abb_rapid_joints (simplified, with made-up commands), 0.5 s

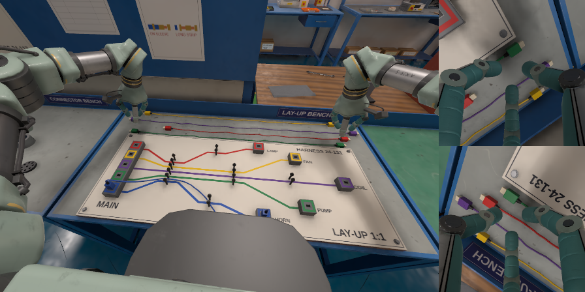R joints 100 39 -108 68 -131 111 81, 604 -406 918, 0 -32 -95, 0 95 -32, 29, tips 0 -22 147, 20 11 147, -20 11 146. L joints 103 39 -114 71 -126 107 86, 598 401 920, 0 33 -94, -1 94 33, 29, tips 0 22 146, 20 -11 146, -19 -11 147. Torso joints 308. Base. Camera 105 8 1340, 66 7 -75, 10 -99 0
T_ROB_R: MoveAbsJ [100.1,39.4,-107.9,67.9,-131.2,110.5,81.5], v10, fine, tool0;
T_ROB_R: g_MoveTo 28.6;
T_ROB_R: Set_thumb [0.0,-21.9,146.7];
T_ROB_R: Set_index [19.6,11.2,146.9];
T_ROB_R: Set_middle [-19.5,11.1,146.4];
T_ROB_L: MoveAbsJ [103.4,39.1,-113.7,70.6,-126.3,107.4,86.1], v10, fine, tool0;
T_ROB_L: g_MoveTo 28.6;
T_ROB_L: Set_thumb [0.0,22.4,146.4];
T_ROB_L: Set_index [19.6,-11.1,146.3];
T_ROB_L: Set_middle [-19.1,-10.8,146.5];
Set_torso [308.0];
Set_base [0.0,0.0,0.0];

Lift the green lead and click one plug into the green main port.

T_ROB_R: MoveAbsJ [92.3,40.9,-106.0,62.3,-131.1,102.1,81.0], v150, fine, tool0;
T_ROB_R: g_MoveTo 28.5;
T_ROB_R: Set_index [20.4,11.5,146.9];
T_ROB_R: Set_middle [-19.9,11.1,146.8];
T_ROB_L: MoveAbsJ [95.1,40.6,-112.0,63.6,-125.9,99.1,84.1], v150, fine, tool0;
T_ROB_L: g_MoveTo 28.5;
T_ROB_L: Set_index [19.8,-11.4,146.3];
T_ROB_L: Set_middle [-19.0,-10.8,146.6];
Set_base [0.0,-0.1,0.0];
